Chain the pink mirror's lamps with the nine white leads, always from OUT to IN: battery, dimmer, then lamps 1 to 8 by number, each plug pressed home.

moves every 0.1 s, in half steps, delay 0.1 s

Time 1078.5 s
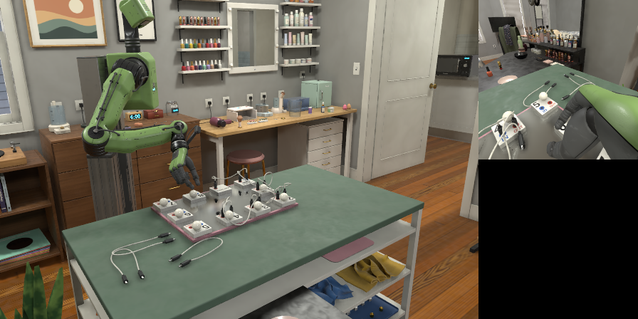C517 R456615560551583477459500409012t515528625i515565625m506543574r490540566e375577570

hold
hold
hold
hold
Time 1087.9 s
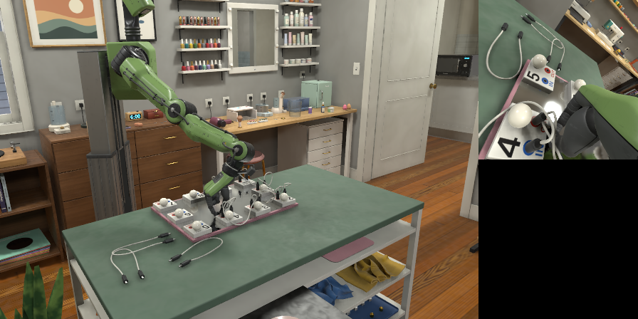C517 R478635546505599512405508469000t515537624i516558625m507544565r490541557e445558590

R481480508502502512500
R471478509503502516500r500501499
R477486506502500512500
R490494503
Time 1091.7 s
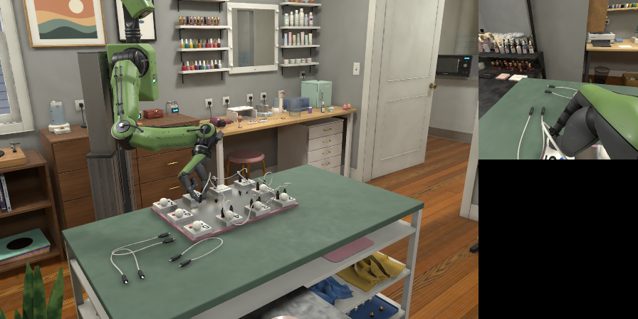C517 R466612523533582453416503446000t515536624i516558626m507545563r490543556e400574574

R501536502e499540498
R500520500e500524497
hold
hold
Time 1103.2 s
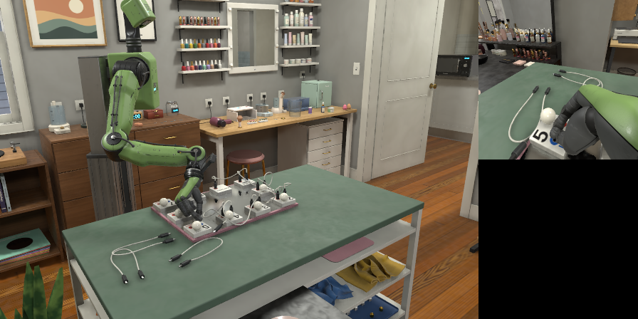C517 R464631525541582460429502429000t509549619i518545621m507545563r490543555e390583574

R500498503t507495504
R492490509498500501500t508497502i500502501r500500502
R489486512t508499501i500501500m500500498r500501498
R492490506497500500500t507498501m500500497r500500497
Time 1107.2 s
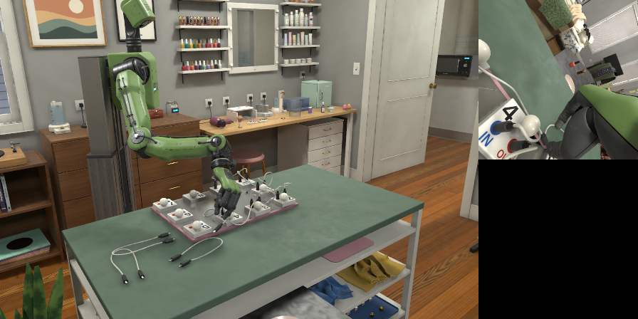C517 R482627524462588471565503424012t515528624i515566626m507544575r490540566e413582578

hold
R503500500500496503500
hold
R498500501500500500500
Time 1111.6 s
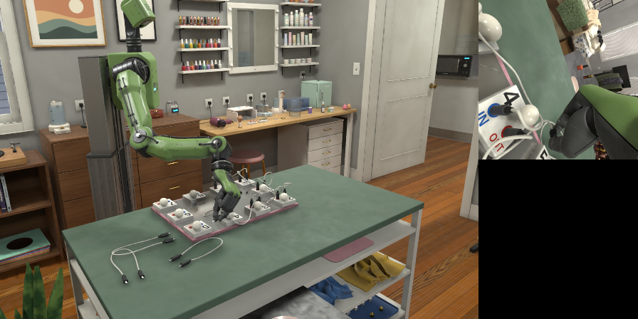C517 R480627521455583467571510430000t515535624i516556626m507544563r490542556e414581577

R488488502492518475500
R484484503492522468500
R483484504494524468500
R483488504496526470500
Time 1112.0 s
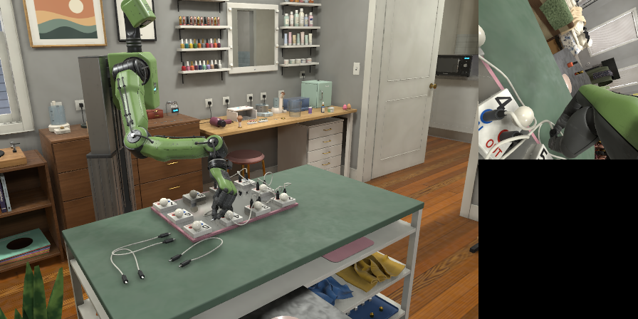C517 R478625521464588468564498423000t515535624i516556626m507544563r490542556e408581575

R483490504496528470500
R483490504497526468500
R482490507499526470500
R484492508499526470500
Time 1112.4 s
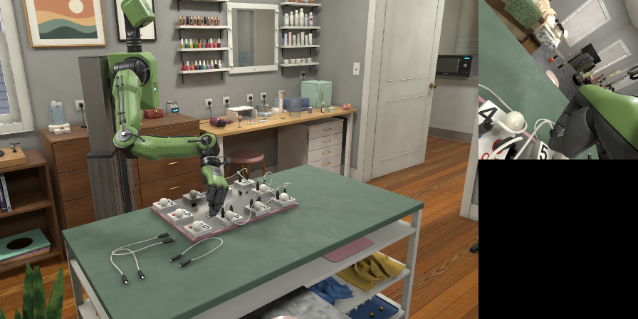C517 R475623522479593470547483413000t515535624i516556626m507544563r490542556e400580572

R486492509500526469500
R488490507500526469500
R487488506500526469500
R485490504500526469500
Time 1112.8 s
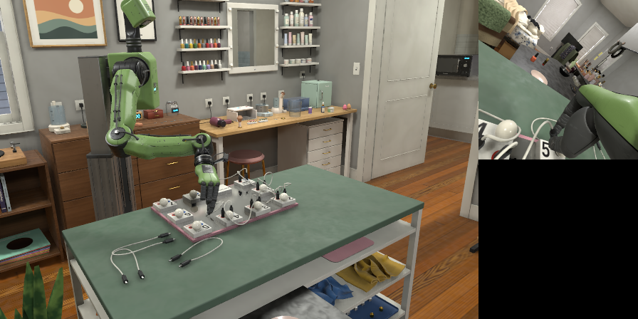C517 R473621524494596472525474407000t515535624i516556626m507544563r490542556e395578570

R485492504500526469500
R488492505501526470500
R488492505501526470500
R488494505503528472500
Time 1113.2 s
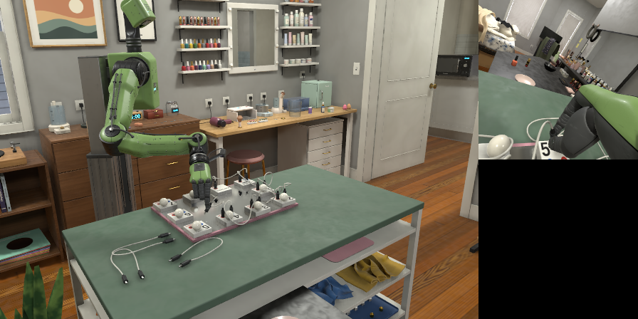C517 R471620525511595471501471404000t515535624i516556626m507544563r490542556e391576568

R485494504503528472500
R487494503503528472500
R487494503501528473500
R487496503501530473500
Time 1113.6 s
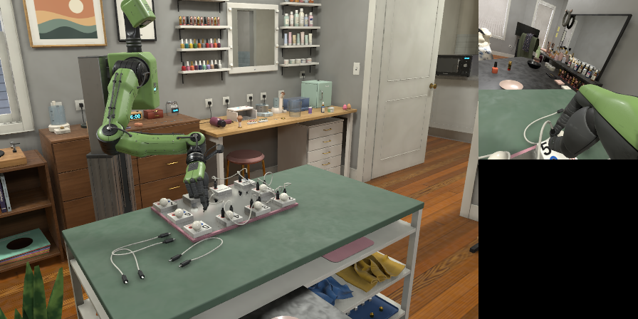C517 R469618525524592469477474406000t515535624i516556626m507544563r490542556e389575567

R487496503501530473500
R486498501501530473500
R487498500501530473500
R487500500501530473500
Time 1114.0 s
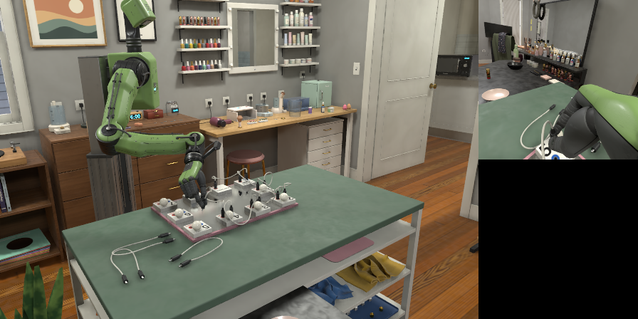C517 R466617526535586463453482413000t515535624i516556626m507544563r490542556e388575568

R488500502501530473500
R488502502501530473500
R488502502500528474500
R493502501500518484500
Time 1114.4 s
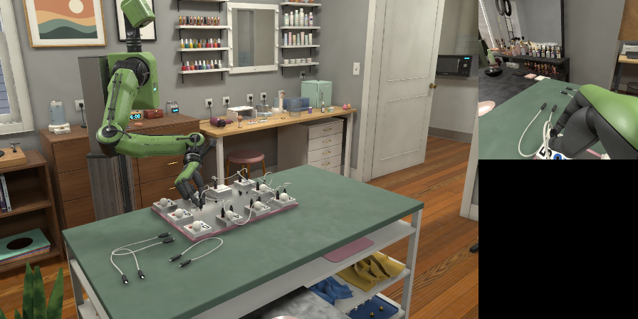C517 R464617525542579456434494426000t515535624i516556626m507544563r490542556e388577569

hold
hold
hold
hold
hold
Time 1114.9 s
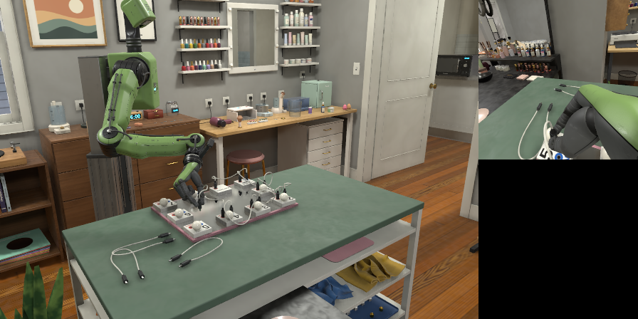C517 R463617525544576452428498431000t515535624i516556626m507544563r490542556e388577569

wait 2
R502518499503494503500
R500538497504488505500
R497544497504482505500
R497538497501478502500
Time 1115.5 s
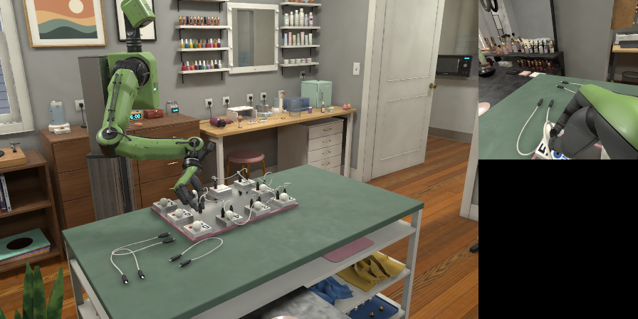C517 R464622525545578456431498427000t515535624i516556626m507544563r490542556e387578570

R499528498500480500500
R500520500500486500500
R501510502500492500500
R501504502
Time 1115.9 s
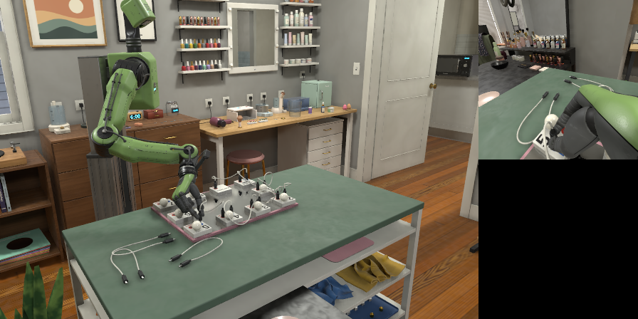C517 R463628525549578462441498419000t515535624i516556626m507544563r490542556e383577569

hold
hold
R499502498500498500500t503512496i502488495m500501500r500501499
R499506498
R497506500500496500500
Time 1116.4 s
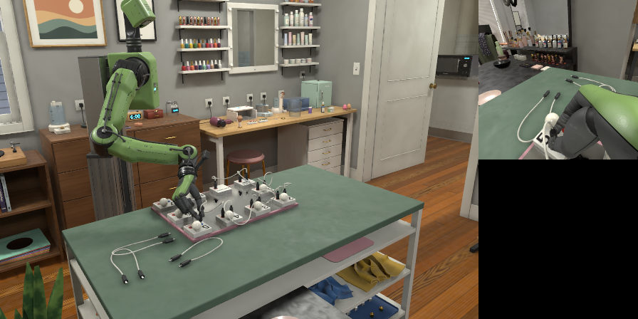C517 R463628525550578463442498418000t516535624i516556625m507545563r490543556e382577569

R498506501500496500500
R500504500500496500500
R502504499500496500500t501511496i502489496
hold
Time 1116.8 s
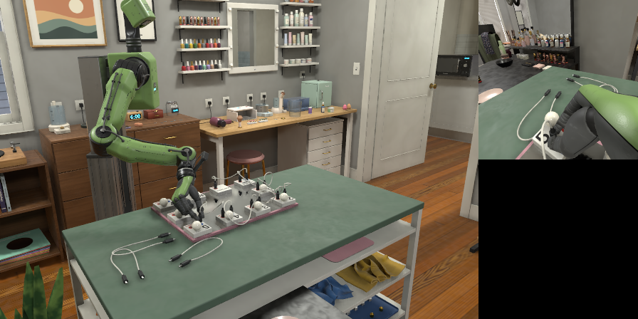C517 R463629525551578464444498417001t517535624i516556625m507545563r490543555e382577569

hold
R500502500
hold
Rt500513497i502488496
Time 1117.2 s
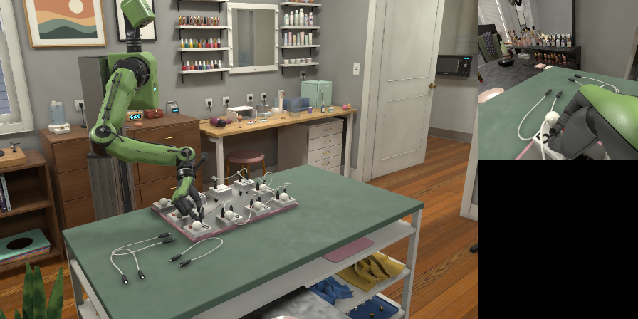C517 R463629525551578465445498416001t517535624i516556625m507545563r490543555e381576569

R500504500500498500500
R498506501500496500500
R497506500500496500500t501513496i502487495
R499508498500496500500
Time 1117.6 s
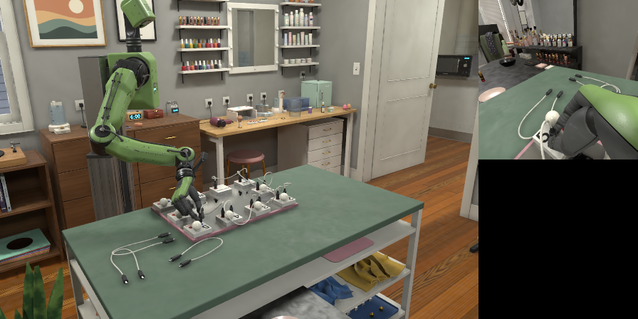C517 R463629525552578466447498415000t516536625i516557626m507545563r490543555e381576568

Rt500512496
hold
hold
hold
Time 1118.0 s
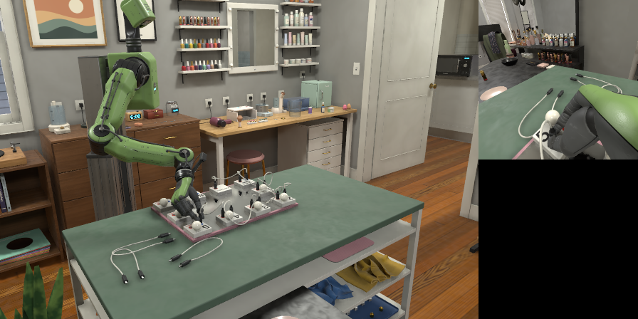C517 R463630525553578466448498415000t517535625i517556625m507545563r490543555e380576568

R499506498501498502500t500514495i502487495
R499506498501496502500i502486495
R499508498
R500508497500496500500
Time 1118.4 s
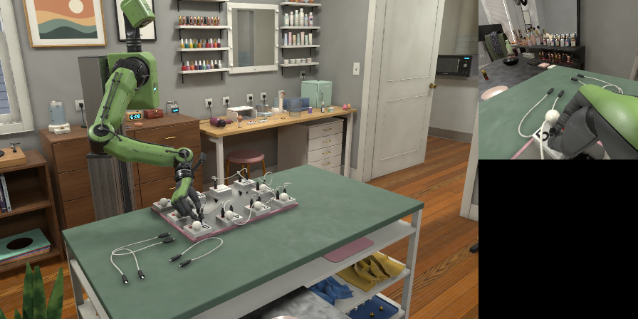C517 R463630525553578467449498414000t517536624i517556626m507545563r490543555e380575568

hold
hold
hold
R500510497501498502500
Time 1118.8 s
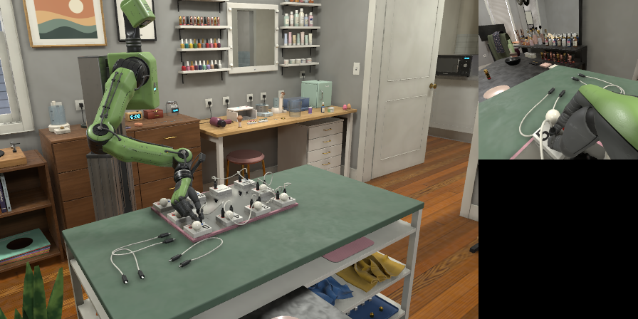C517 R463630525554578468451498413000t517536624i517557626m507545563r490543555e379575568

R500510497501496502500t499514495i502484494
R499510498
hold
R500506497501502502500
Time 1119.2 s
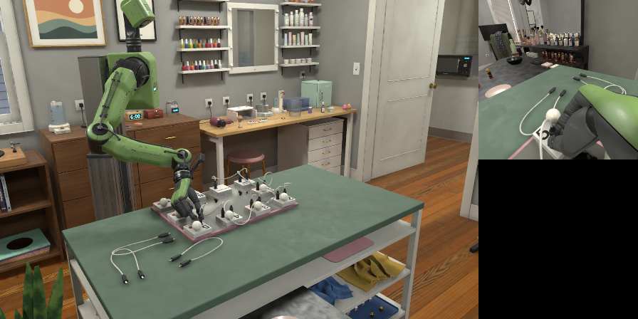C517 R463631525554578469452498412000t517536624i516557626m507545563r490543555e379574567

R503502497501506502500t499510497i502488496
Rt500504499i501496499
Rt500499500i500501500
Rt500498500i499502500
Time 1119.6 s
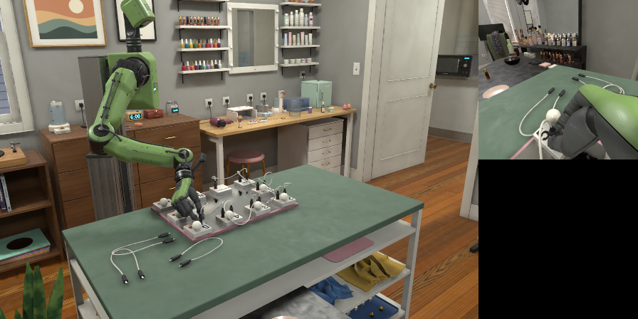C517 R463630525553578468450498413001t517535624i516557626m507545563r490543555e380575568

Rt500497500i499503500
Rt500496500i499504500
Rt499495500i499505500m500498503r500498504
Rm500499504r500499505
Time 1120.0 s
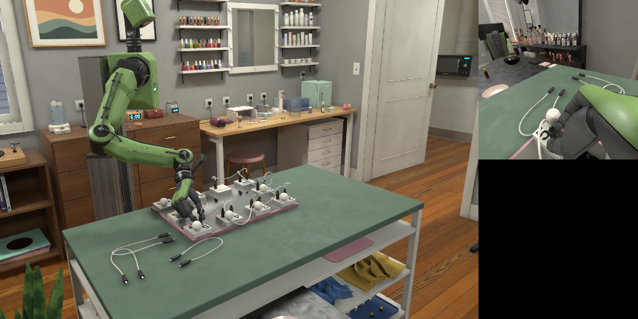C517 R463631525553579468450498413007t517531624i515561626m507545563r490543556e380576568

Rt499499500m499499507r500500506
Rr500499506
R500498500500502500500t499501500
R502494499500506500500m500500502r500499503
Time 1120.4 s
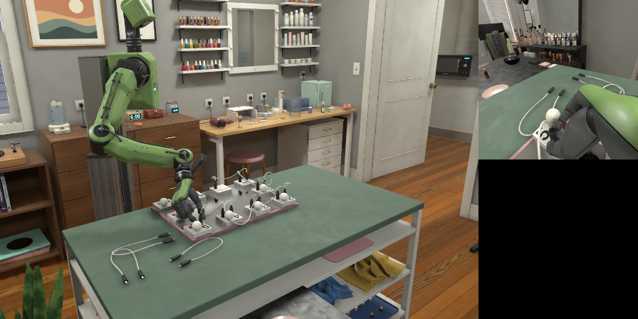C517 R463631525553579468450498413010t516529624i515564626m506543570r490541563e380576568

R506490498500510500500i500500499m500500502r500499502
Rm500500502
R503496500m500500502r500500501
Rm500500502
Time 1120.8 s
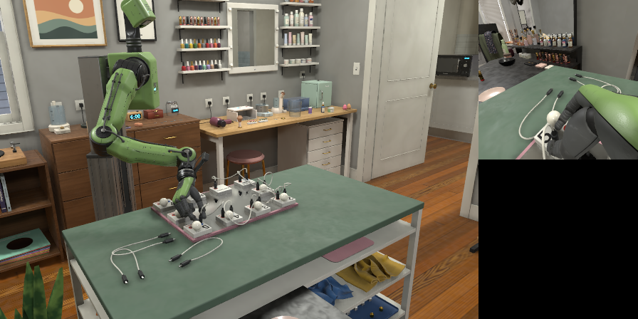C517 R464630524551579465446498416009t515530624i515564625m506543572r490540566e382577569

Rm500500502
Rt500502500i500498500
R500498503500502500500t500505499i501496499r500500499
R501496504t500503500i500498500r500500499
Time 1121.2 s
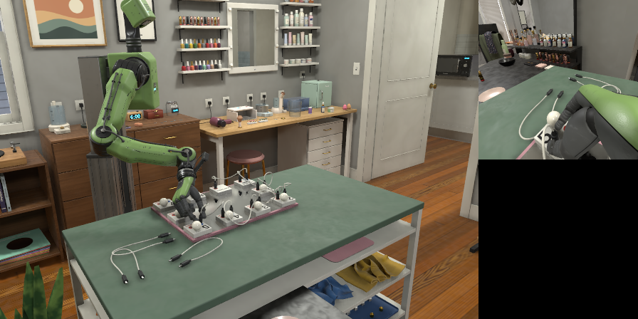C517 R464629524551579465446498416008t515531624i515564625m506543574r490540566e382577569

R500496503t500504500i500497500r500499500
Ri500498501r500500501
Rt499504500i500497500
Rt500504500i501496500
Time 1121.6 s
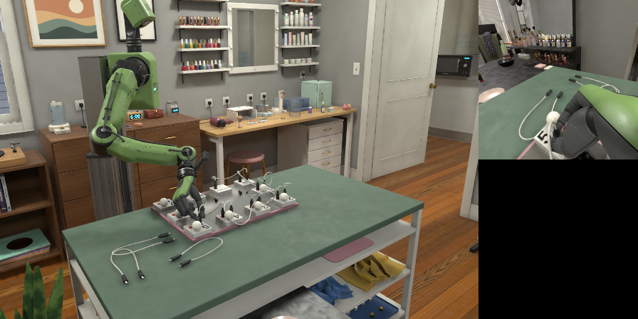C517 R464629525551579465445498416002t515535624i516561625m506543574r490540566e382577569

Rt500499500i501495500
Rt501504499i501495499r500500499
Rt501512496i501489496m500500497r500500497
Rt502521492i503484492
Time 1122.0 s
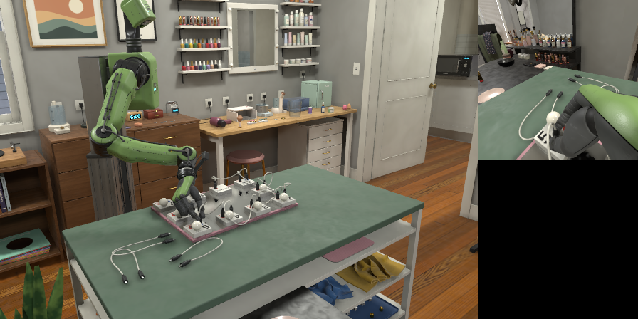C517 R464629525551579465445498416001t515535625i516558626m506543574r490540566e382577569

Ri503483493m500500497r500500497
Rt502520492i503482493m500500497r500500497
Rt502519493m500500497r500500497
Rm500500497r500500497
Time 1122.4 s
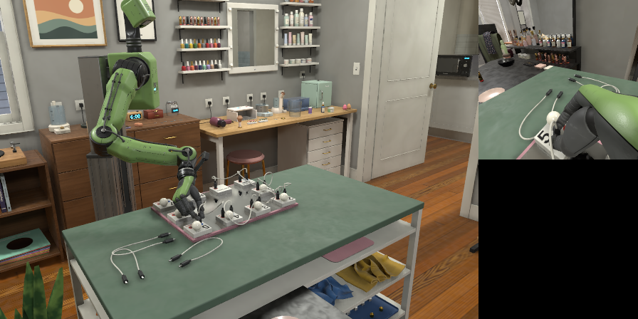C517 R464629525551579465445498416000t515537624i516558625m506543570r490540562e382577569

Rm500500497r500500497
hold
Rm500500497r500501497
R500502500500498500500
Rm500500497
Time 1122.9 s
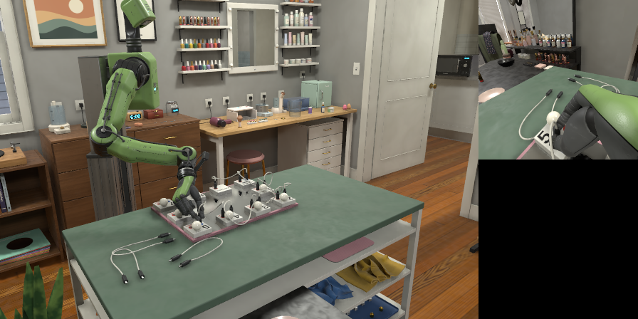C517 R464629525551579465445498416000t515537624i516558625m506544566r490541557e382577569

R500504500500496500500m500501498r500501499
R500506500500496500500
R500506500500496500500
hold
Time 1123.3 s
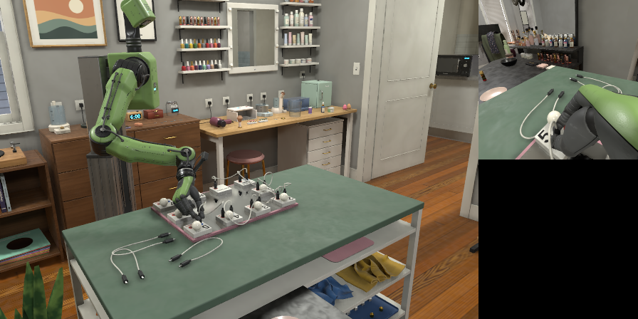C517 R464629525552578466447498415000t516537624i516558625m507545563r490542556e381576568

hold
Rt502514495i502486494r500501500
R500504500t501505499i501495499
R500502500500502500500t500499500i500501500r500499500
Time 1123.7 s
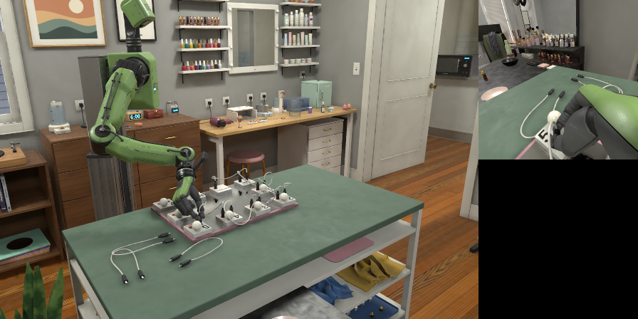C517 R464629525552578466448498415000t516537624i516558625m507545563r490543556e381576568

Rt500498500i500502500r500499500
R500502500500502500500t500497500i500503500
R498500501500502500500t500496500i500504500
Rt500495500i499504500m500500502r500499504
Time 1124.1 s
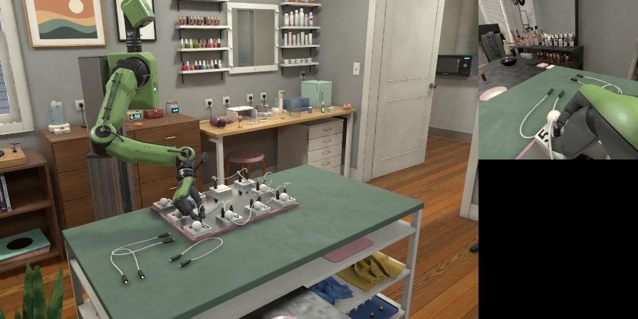C517 R464629525552578466447498415004t516534624i516561626m507545563r490542556e381576569

Rm500499507r500499505
Ri499501500m500499505r500500507
R500500500t499499500r500499506
Rm500500506r500499505
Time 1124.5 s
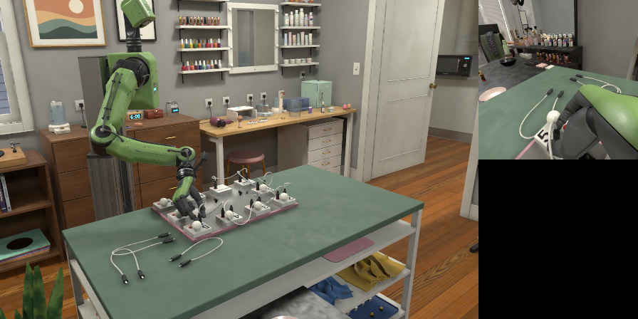C517 R464629525552578466447498416009t516530624i515565626m507543569r490541562e381576569

R498498501500502500500t500505499i500494499m500500505r500499502
R494498502500504500500t500503500i500496500m500500504r500500501
R497498503500504500500t500504500i500495500
R498500501i501496501
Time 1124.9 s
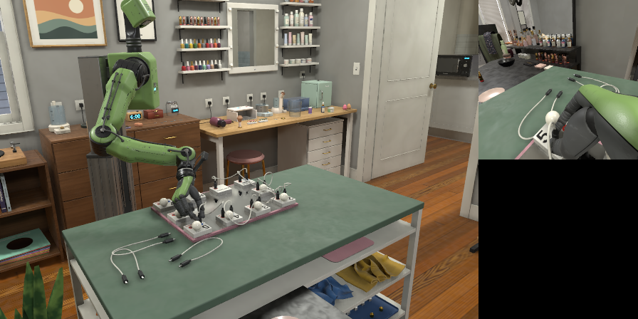C517 R463629525551578465445498416004t515533624i515561625m507543574r490540566e381576569

Rt500503500i501495500
Rt500501501i500497500
Rt501505498i501493497r500500499
Rt501512496i502487495m500500497r500500497
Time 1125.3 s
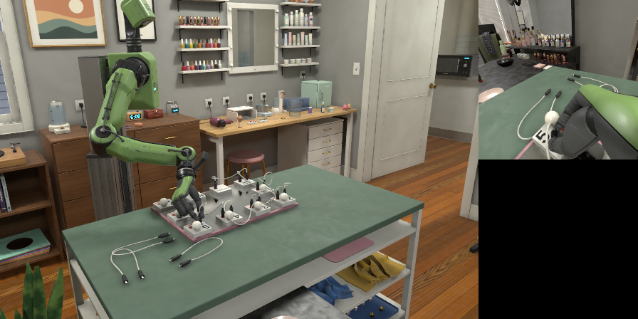C517 R463629525551578465445498417002t515533625i516558626m507543574r490540566e381577569

Rt502517493i503483493
Rt502517494i503485494m500500497r500500497
Ri503484494m500500497r500500497
Rm500500497
